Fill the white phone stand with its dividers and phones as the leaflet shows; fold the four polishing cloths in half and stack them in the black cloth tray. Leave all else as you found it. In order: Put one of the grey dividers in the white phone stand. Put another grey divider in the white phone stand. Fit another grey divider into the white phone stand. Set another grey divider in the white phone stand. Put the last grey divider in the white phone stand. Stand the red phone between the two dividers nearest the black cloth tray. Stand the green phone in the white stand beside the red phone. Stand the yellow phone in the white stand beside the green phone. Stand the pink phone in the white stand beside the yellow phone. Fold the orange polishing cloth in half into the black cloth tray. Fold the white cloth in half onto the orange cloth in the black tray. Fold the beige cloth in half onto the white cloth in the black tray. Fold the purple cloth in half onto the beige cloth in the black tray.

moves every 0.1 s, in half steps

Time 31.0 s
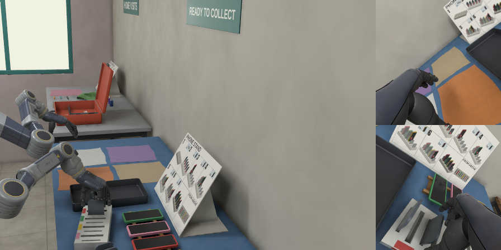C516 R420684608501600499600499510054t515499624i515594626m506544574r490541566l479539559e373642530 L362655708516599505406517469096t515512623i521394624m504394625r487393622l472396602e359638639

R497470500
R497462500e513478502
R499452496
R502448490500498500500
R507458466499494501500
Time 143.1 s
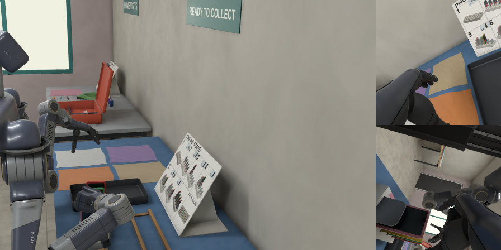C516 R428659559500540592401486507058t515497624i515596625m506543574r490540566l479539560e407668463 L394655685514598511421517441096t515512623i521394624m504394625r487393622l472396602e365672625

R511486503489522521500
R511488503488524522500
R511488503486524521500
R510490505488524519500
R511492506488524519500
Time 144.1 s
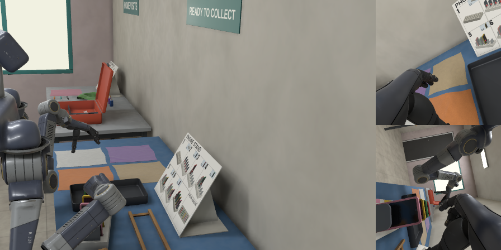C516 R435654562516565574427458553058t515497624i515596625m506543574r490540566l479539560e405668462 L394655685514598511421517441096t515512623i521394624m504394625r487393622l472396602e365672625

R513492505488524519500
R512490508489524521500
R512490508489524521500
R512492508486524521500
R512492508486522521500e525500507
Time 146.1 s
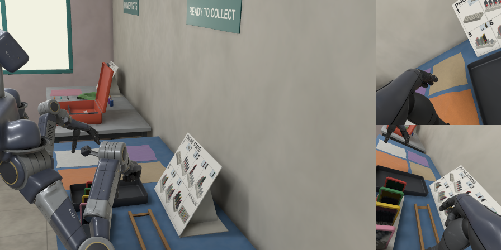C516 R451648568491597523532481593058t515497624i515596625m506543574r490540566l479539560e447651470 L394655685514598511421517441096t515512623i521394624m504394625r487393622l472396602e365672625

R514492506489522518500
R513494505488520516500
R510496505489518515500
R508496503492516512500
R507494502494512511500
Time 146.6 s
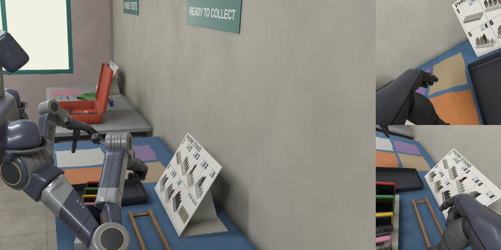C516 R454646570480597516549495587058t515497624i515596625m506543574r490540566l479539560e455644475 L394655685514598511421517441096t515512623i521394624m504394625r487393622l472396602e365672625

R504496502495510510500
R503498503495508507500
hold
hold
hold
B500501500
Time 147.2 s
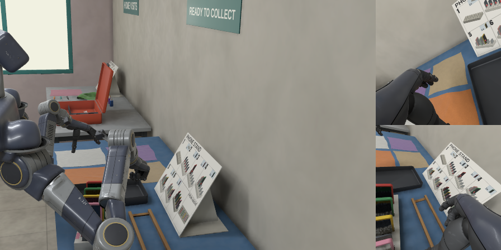C516 R454646570477596514553500585058t515497624i515596625m506543574r490540566l479539560e457642477 L394655685514598511421517441096t515512623i521394624m504394625r487393622l472396602e365672625

B499504498
B498510494
R497498500 B497517491
B496523488
B495528486
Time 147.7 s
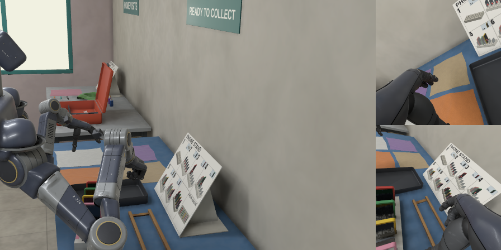C516 R451646573477596515555500584058t515497624i515596625m506543574r490540566l479539560e451642480 L394654689514598510420517443096t515512623i521394624m504394625r487393622l472396602e363672630

B494533483
B493538480
B492543477
B491548474
B491552472
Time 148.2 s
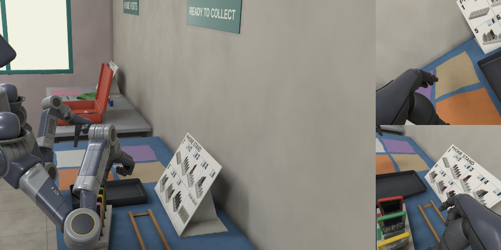C516 R441646583479596517561500579058t515497624i515596625m506543574r490540566l479539560e433642490 L393654704515598509416517449096t515512623i521394624m504394625r487393622l472396602e358672647

B491556470
B490559469
B490562467
B489565466
B489567464
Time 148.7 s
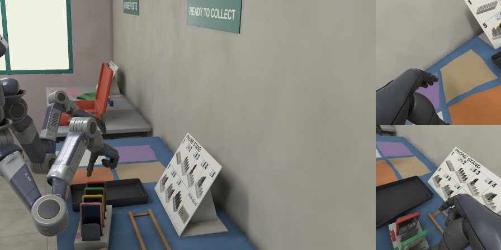C516 R426646600481596519571500571058t515497624i515596625m506543574r490540566l479539560e407642509 L393654726516598507410517460096t515512623i521394624m504394625r487393622l472396602e352672674

B489569463
B489570463
B488571463
B488571463
B489570463
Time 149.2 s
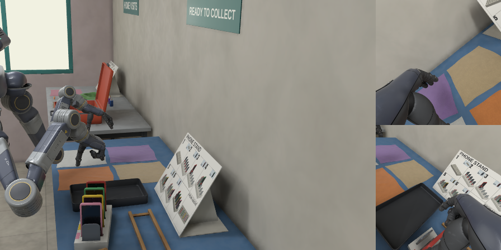C516 R412646622484596522580500560058t515497624i515596625m506543574r490540566l479539560e381642534 L397654751517598505405517473096t515512623i521394624m504394625r487393622l472396602e349672706

B489569463
B489568463
B489567465
B489564466
B490561468
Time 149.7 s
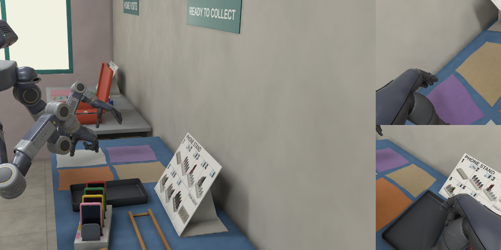C516 R402646645487596524588500548058t515497624i515596625m506543574r490540566l479539560e358642562 L405655775517598503402517487096t515512623i521394624m504394625r487393622l472396602e351672736

B490558469
B491554471
B491550473
B492545476
B493541479
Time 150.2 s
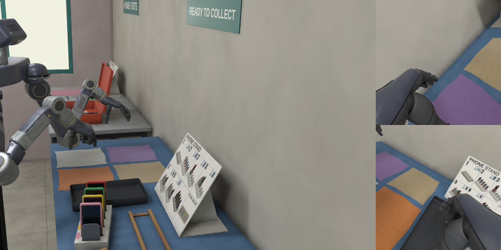C516 R396646664490596525592500539058t515497624i515596625m506543574r490540566l479539560e344642586 L413655792517598501402517497096t515512623i521394624m504394625r487393622l472396602e355672760

B494536481
B494531484
B495525487
B496519490
B497513492
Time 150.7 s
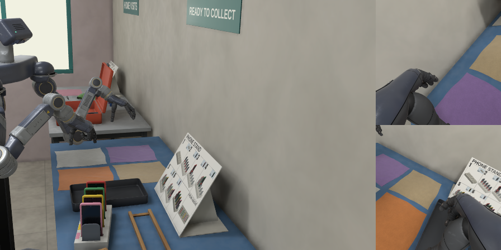C516 R394646675491596526594500533058t515497624i515596625m506543574r490540566l479539560e337642600 L419655802517598500402517503096t515512623i521394624m504394625r487393622l472396602e359672773

B499508495
R497500497
hold
hold
hold
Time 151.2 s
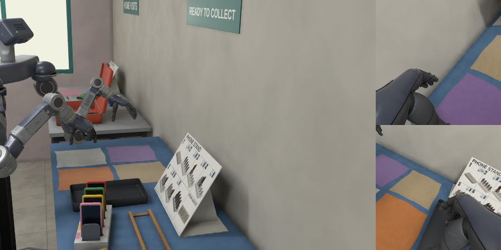C516 R394646675491596526595500532058t515497624i515596625m506543574r490540566l479539560e336642601 L420655802517598500402517504096t515512623i521394624m504394625r487393622l472396602e359672774

hold
hold
hold
hold
Li499500500m500504500
Li498500500m500524497r500516501l500505502
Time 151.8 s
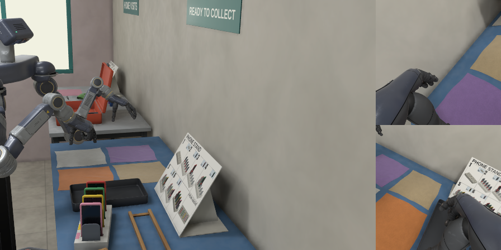C516 R394646675491596526595500532058t515497624i515596625m506543574r490540566l479539560e336642601 L420655803517598500402517504096t515512623i521394624m504397625r487394622l472396602e359672774

Li496500500m501550480r500544493l502529507
Li495500500m502554456r502562465l506558491
Lm502533457r503547448l507558463
Lm501512475r502518458l505531455
Lm500503493r501503482l501506468
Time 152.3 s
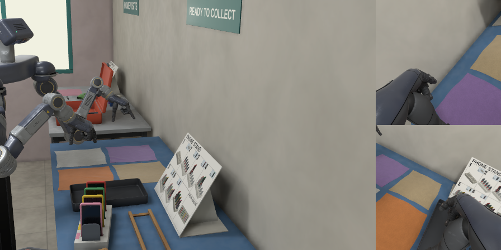C516 R394646675491596526595500532058t515497624i515596625m506543574r490540566l479539560e336642601 L420655803517598500402517504072t515512623i515396624m506455579r490460574l479462573e359672774

Lm500501495
Rt500502500i500497500 Lt500498501i500502501r500500496l500500495
R497504503t500511500i500488500 L495502494t500490501i500511501
R497508506t500512500i500487500 L489504485499498501500t500488501i500512501
R497512508t500511500i500495500 L484508477496496501500t500487501i500512500
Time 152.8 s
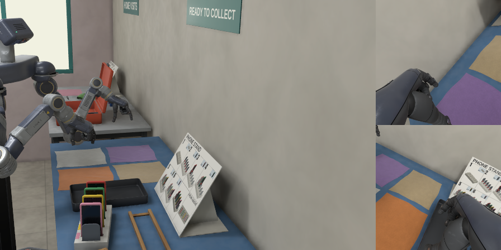C516 R394647676491596526595500532041t515507625i515584625m506543574r490540566l479539560e336643602 L418655800517599499401517503056t515503624i515408626m506456574r490459567l478461559e358672773

R495516510t500504500i500496500 L482512471496496501500i500510500
R495522513500502500500t500503500 L479514462494496503500i500504500
R497524514t500503500i500493500 L475516455494496503500t500497498i500504500
R496528517500502500500t500499500i500499500 L470518449493494504500t500492499i500504499
R498532518t500503500i500496500 L466522442491492505500t500496500i500507500m500500499r500500499
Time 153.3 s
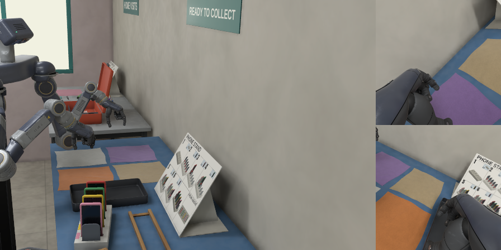C516 R393654680491596526595500531036t515511625i515580625m506543574r490540566l479539560e335647604 L412660788514599494401514497040t515491624i515418625m506456574r490459567l478461559e349677767

R496536520500502500500t500501500i500502500 L463524436490492504500t500499500i500501500m500500499
R495538521t500501500 L462524435490492504500t500496500i500504500
R493542525501502499500 L462526432490492504500t501485499i501513499m500500498r500500498l501499498
R496546528500504500500e487524515 L461526430491492505500t499500500i500499500m500500501r500501500l501500500
R496548528499504499500e489522515 L461526430491492505500t499502500m500500501r500500501l500500501
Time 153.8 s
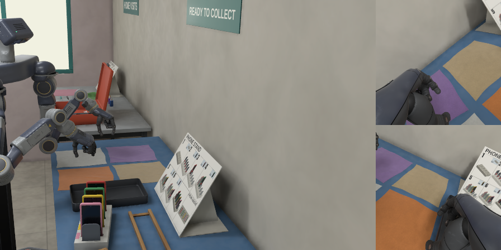C516 R392666687492596526596500529035t515512625i515581625m506543574r490540566l479539560e332654608 L402667769511598487401509488030t515485624i516424625m506456573r490460566l479461559e328680760

R496550528e486526518 L462526432490490504500r500500501
R496552525500502500500e481528520 L461526433488490505500t500501500
R496552522500504500500e479526519 L461526433488492505500
R496552520e477524516 L462528432490492504500
R497550514 L462528432490492504500
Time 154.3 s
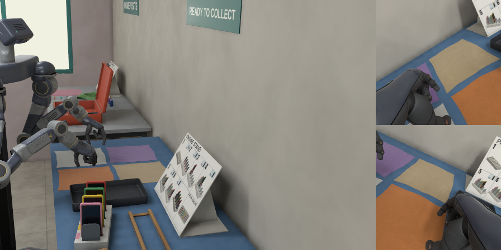C516 R392680693493596526596500527035t515512625i515582625m506543574r490540566l479539560e327661614 L391675750509597478402504479036t515488624i515419625m506456574r490460566l478461560e303675761

R498546507 L465534435491492505500
R498542504 L467542440493492504500
R500540503 L471550451
R499536501 L478552461497498500500
R499530499 L484552471
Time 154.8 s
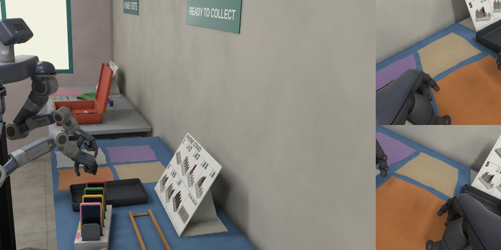C516 R392691694493596526596500527035t515512625i515582625m506543574r490540566l479539560e321665616 L384687735508596474403500474036t515488624i515419625m506456574r490460566l478461560e287666769

R500526500 L488548478
R500522500 L491540484
R499518501 L492532488
R500514500 L493524490
R500510500 L496516493
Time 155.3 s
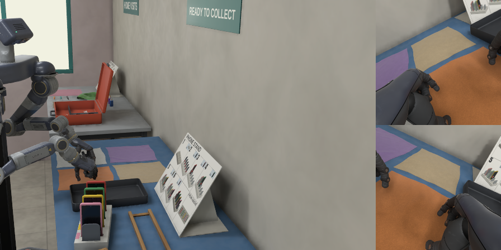C516 R392697694493596526596500526035t515512625i515582625m506543574r490540566l479539560e318666617 L382696731508596474403501474036t515488624i515419625m506456574r490460566l478461560e282663770

L497508497
hold
L499500501
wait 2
R497504500 L500502500
R497508500 L500506500
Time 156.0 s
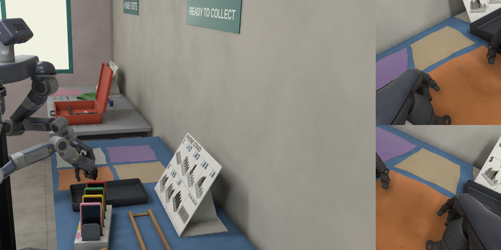C516 R392697694493596526596500526035t515512625i515582625m506543574r490540566l479539560e318666617 L382697731508596474403501474036t515488624i515419625m506456574r490460566l478461560e281662770

R500510500 L499510501
R500512500501500499500 L499514501
R499512501 L500512500
R499510501 L500510500500500497500
R500508500 L499508501
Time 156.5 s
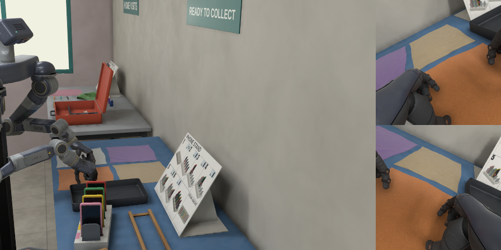C516 R392700694493596527596499526035t515512625i515582625m506543574r490540566l479539560e316666617 L382700731508596474403501474036t515488624i515419625m506456574r490460566l478461560e281662770

R500506500 L497506500
L499504499
hold
hold
hold
R497500500500500497500 Lt501500500
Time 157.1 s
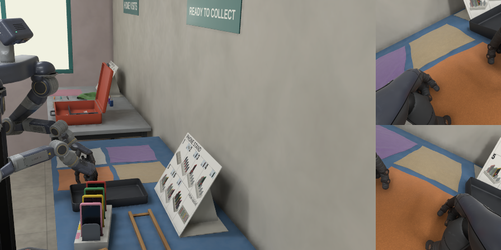C516 R392701694494596527596499526035t515512625i515582625m506543574r490540566l479539560e316666617 L382701731509596474403502474036t515488624i515419625m506456574r490460566l478461560e280661770

hold
R500500500500500500500t500499500 L500500500
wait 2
L500500500
hold
R499502501t500499500
L500502500
R499504501 L500504500
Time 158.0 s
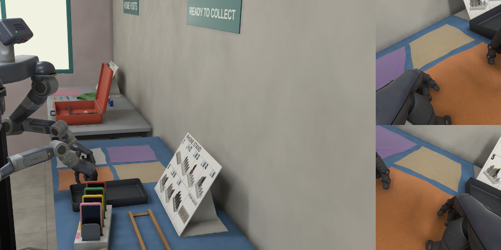C516 R392701694494596527596498526035t515512624i515582625m506543574r490540566l479539560e315666617 L382701731509596474403502474036t515488624i515419625m506456574r490460566l478461560e280662770

R500506500
Rt500498500 L500506500
hold
R499506501
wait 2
R499506501500500500500t500506500i500493500 L500504500500500500500t500493500i500507500
R499504501499500501500t500511500i500488500 Lt500488500i500512500
Rt500512500i500488500 L500504500500498500500t500488500i500512500
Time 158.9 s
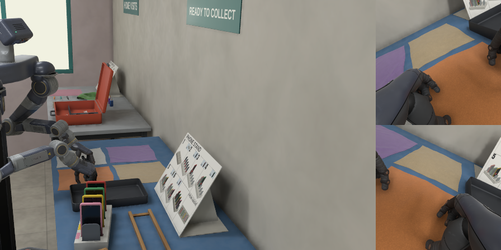C516 R391701694493596526596500527030t515514624i515575625m506543574r490540566l479539560e316666617 L382701731508596473403501475032t515487625i515425626m506456574r490460566l478461560e281662770

Rt500511500i500495500 Lt500488500i499505500
Rt500511500i500495500 Lt501488500i500505500
Rt500513497i501487497m500500499r500500499l500501499 Lt501494499i501507499
Rt502527492i504473491m500500497r500500497l501500497 Lt502478495i503521494m500500498r500500497l501500498
Rt502533488i505469487l501500497 Lt503466489i505531487m500500497l501500497
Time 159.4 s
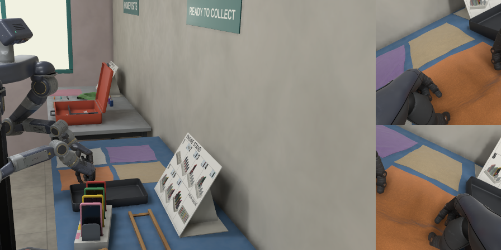C516 R391702694493596526596500527003t516532622i517556622m507543572r490540565l479539558e316667617 L381701731507596473404500474016t516478624i516440624m506456574r490460566l479461559e281662770

Rt502519494i503483493m500500497r500500497l501501497 Lt502468489i504526488m500500497r500500497
Rt500508498i500493498m500500497r500500497l501501497 Lt498508503i497482506m500500502r500500502l500500502
Rt499501500i498499501m500500497 Lm500500502r500500502l500500502
R500500500t498496502i496504503m500500497r500500497l500500498 Lm500500502r500500502
Rm500500497l500500498 Lt500507502m500500501r500500501l500500501
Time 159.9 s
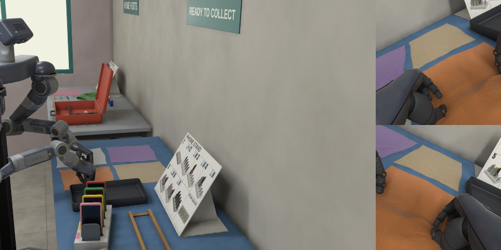C516 R392702694493596526596499526000t516535622i517552623m507543568r490540560l479540554e316667617 L382702731508596473404501474007t515469623i516437625m506456573r490460565l479461559e281662770

Rt499498501i499502501m500501498r500501498l500501499 Lt500506502i499495501
R500500500t499500500i500499500m500501500r500502500l500501500 Lt500506501
Rt499499500m500500501r500501501l500500501 Lt499506501i499496500
Rt500498501i500500501m500500502r500500502l500499502 Lt499507501
Ri500501501m500499503l500499502
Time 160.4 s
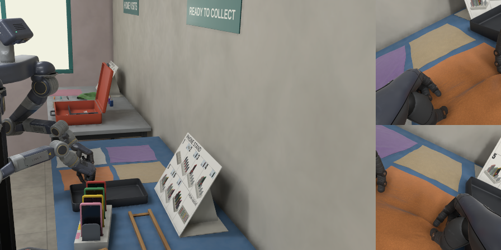C516 R392702694493596526596499526000t516535623i517554624m507544567r490541560l479540554e316667617 L382701731508596473404501474011t515471624i515433625m506456574r490460566l479461560e281662770

Rr500500502l500500502 Li500501500
Rm500500503r500500502l500500502 Lt499507501
Rt499498501r500500502
Rm500500502r500499502l501499502 Li500501500
hold
Rm500500501 L497504500500502506500
Rm500500501r500500501 L499504501498504510500t499507502
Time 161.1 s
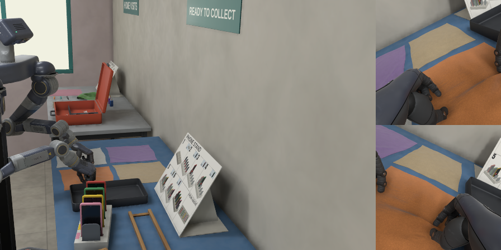C516 R392701694493596526596499526000t516535624i517554625m507543572r490540564l479539558e316667617 L382701731507596473403500474014t515474624i515433625m506456574r490460566l479461560e282663770

L499504501497504508500
Rl500500501 Lt500502501
L497506500500500503500t500499500
Rm500500501 Lt500496499i500501500
Lt501495499
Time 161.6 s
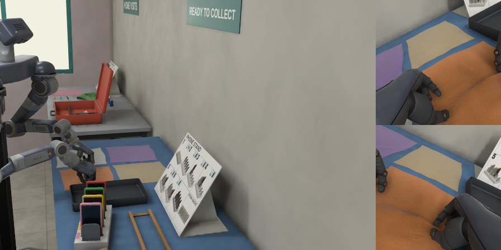C516 R392701694493596526596499526000t516535624i517554625m507543573r490540565l479539559e316667617 L382701731503596472403496475017t515476625i515433625m506456574r490460566l479461560e283664770

hold
L496506498
Lt500496499i500503500
Lt500494499i500505500
hold
Lt500496500i501507500
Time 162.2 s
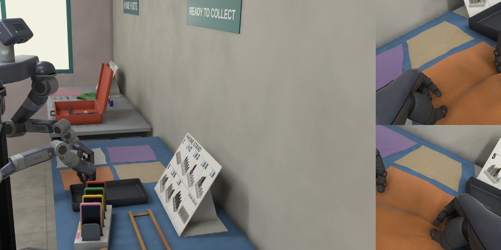C516 R392701694493596526596499526000t516535624i517554625m507543573r490540565l479539559e316667617 L382701731504596472403497475008t515469624i515434626m506456574r490460566l479461560e283664770

Lt500497500i501508499
Lt500497500i501509499
Lt500497500i501509499
Lt500497500i501509499
Lt499497500i501510499
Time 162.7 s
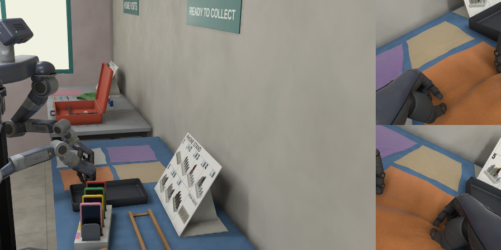C516 R392701694493596526596499526000t516535624i517554625m507543573r490540565l479539559e316667617 L383701731504596472403497475001t515464624i516441627m506456574r490460566l479461560e283664770

Lt499496500i501509499
Lt500496500i502510498
Lt500496500i501510497
Lt500496500i501508498
L497504500t500496500
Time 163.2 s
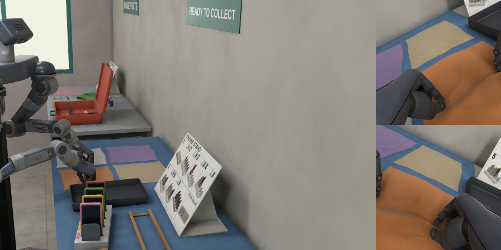C516 R392701694493596526596499526000t516535624i517554625m507543573r490540565l479539559e316667617 L382701731503596472403496475000t515460624i517449625m506456574r490460566l479461560e283664770

Lt500495500
Lt500494500
hold
Lt501488495i502512495m500500499r500500499l500500499
Lt503473488i505527487m500500497r500500497l501500497
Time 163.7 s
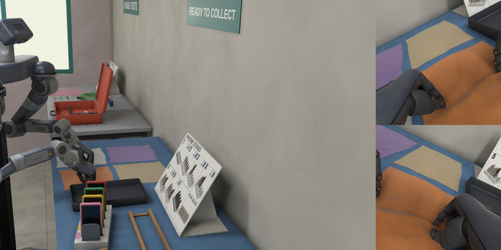C516 R392701694493596526596499526000t516535624i517554625m507543573r490540565l479539559e316667617 L382701731503596472403496476000t515458626i517449626m506456574r490460566l478461559e283664770

Lt505461480i508537478
Rt499497501i499501501 Lm500500497r500500497l501499497
R499500501t499485503i498515503r500500501 L499502501m500500497r500500497l501500497
R499498501t499466502i498537502m500500501l500500501 L500498503501500499500t506464482i507533480l500500498
R500498500t500459499i499548498 L500494503503498494500t504486495i502513494m500501500r499500500l501500500
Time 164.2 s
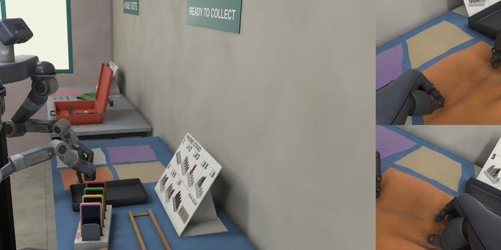C516 R392701694493596526596499527026t515516627i515572628m507543574r490540565l479539559e316667617 L382701731504596472403496475000t511456625i517450625m506456569r490460561l479461555e283664770

R500498500t500464496i500543494e504496496 L497490500503496489500t502528503i498474503m500500503r500500502l500500502
Rt500464493i501542491e504496496 Lt501551499i497451500m500500505
Rt500481495i501519494 L500498500500500497500t502549499i498453500r500500502l500500502
Rt500497499i500501500 Lt502533495i501468495r500500502l500500502
Rt499504502i499493503 Lr500500502
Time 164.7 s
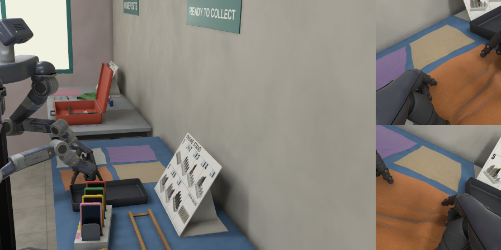C516 R392701694493596526596500526077t515485622i516611622m507543574r490540566l479539560e317666617 L382700731508596474403501474066t515509624i515400625m506456574r490460564l479461558e281662770

Lr500500502l500500502
Rt500502501
R503498503
R506496503 L500498500t500501500
R506494503
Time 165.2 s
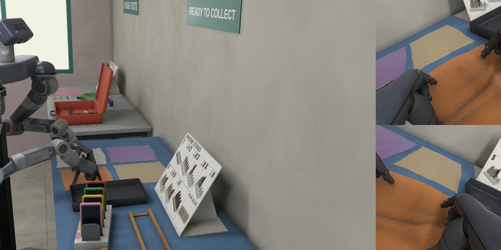C516 R393700694493596526596499526072t515487623i515606623m507543574r490540566l479539560e318666617 L382700731508596474403501474070t515512623i515399625m506456574r490460566l479461560e281662770

R507496502 L499498499
R506496503501500499500 L499498499
R504496502
L500500500
hold
hold
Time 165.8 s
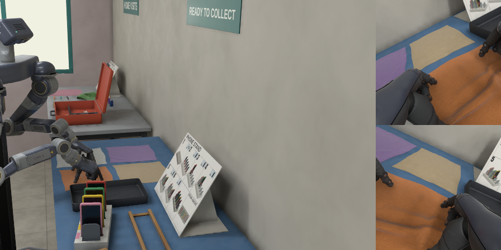C516 R394699694494596527596499526072t515488623i515606623m507543574r490540566l479539560e319666617 L382699731508596474403501474070t515512623i515399625m506456574r490460566l479461560e281662770

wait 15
R500502500 L500502500
R500506500 L500506500
R499508501 L499508501
R499508501 L499508501
R500508500 L500508500
